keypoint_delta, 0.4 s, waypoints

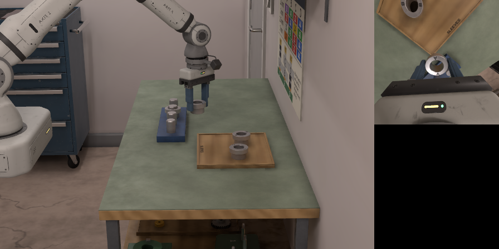R 20 585 1857, 0 100 -1, -71 -1 -71, 55. Base. Camera 703, -1 33 94, 100 2 0

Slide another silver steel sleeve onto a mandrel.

R438510575492500493506501507 B500500500
